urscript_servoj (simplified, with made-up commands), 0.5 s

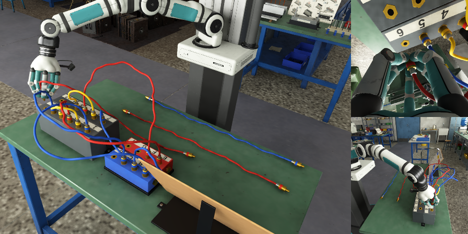R joints 26 63 42 20 58 -51, 829 -288 172, 39 12 -91, 87 27 41, 15, tips 0 -14 145, 13 -4 146, 11 13 145, -10 13 145, -13 -4 146. Torso joints 703. Base. Camera 1390 678 798, -70 -44 -57, -57 82 6
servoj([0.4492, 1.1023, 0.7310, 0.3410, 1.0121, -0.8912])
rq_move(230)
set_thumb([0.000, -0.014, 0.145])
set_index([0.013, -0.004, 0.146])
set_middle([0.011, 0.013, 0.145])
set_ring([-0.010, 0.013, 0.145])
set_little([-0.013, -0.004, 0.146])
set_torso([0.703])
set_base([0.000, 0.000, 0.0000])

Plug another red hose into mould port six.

servoj([0.4481, 1.0941, 0.7421, 0.3418, 1.0094, -0.8899])
rq_move(254)
set_thumb([0.000, -0.008, 0.142])
set_index([-0.002, 0.001, 0.137])
set_middle([0.002, 0.004, 0.138])
set_ring([-0.002, 0.004, 0.139])
set_little([0.002, 0.000, 0.137])
